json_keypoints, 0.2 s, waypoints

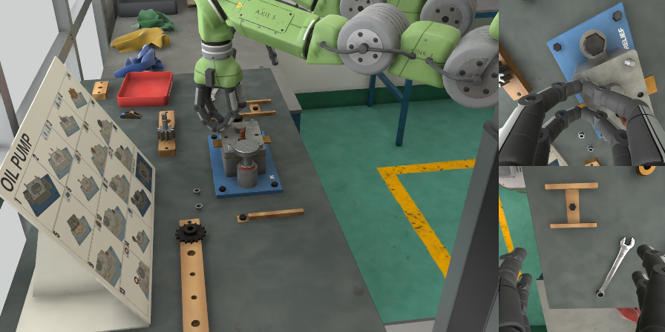R 445 -432 111, 0 0 -100, 100 1 0, 126, tips 18 -74 147, 18 74 146, -18 74 147, -18 -75 147. L 531 -145 87, 0 -1 -100, -90 44 -1, 0, tips 18 7 144, 18 -7 145, -18 -6 145, -18 5 145. Base. Camera 584 834 606, -10 -84 -54, -99 12 -2
{"right": {"points": [445.3, -432.2, 230.9, 371.8, -432.8, 111.1, 517.9, -431.5, 110.6], "thumb": [18.4, -74.1, 146.8], "index": [18.4, 73.9, 146.5], "middle": [-18.4, 73.6, 146.6], "ring": [-18.4, -74.5, 146.8]}, "left": {"points": [531.0, -144.2, 207.5, 522.4, -140.9, 87.4, 540.3, -149.8, 87.5], "thumb": [18.3, 7.3, 144.2], "index": [18.4, -6.7, 145.2], "middle": [-18.4, -5.6, 145.3], "ring": [-18.4, 4.7, 145.3]}, "base": [0.0, 0.0, 0.000]}

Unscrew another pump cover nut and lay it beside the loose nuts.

{"right": {"points": [445.0, -432.6, 230.8, 371.5, -433.3, 111.1, 517.6, -431.9, 110.6], "thumb": [18.4, -74.3, 146.0], "index": [18.4, 73.5, 146.7], "middle": [-18.4, 74.5, 146.9], "ring": [-18.4, -74.4, 146.9]}, "left": {"points": [529.9, -147.0, 208.5, 516.0, -139.3, 88.6, 543.2, -154.9, 88.5], "thumb": [18.3, 15.3, 146.2], "index": [18.4, -14.7, 146.2], "middle": [-18.4, -14.6, 146.3], "ring": [-18.4, 14.7, 146.3]}, "base": [0.1, 0.0, 0.000]}
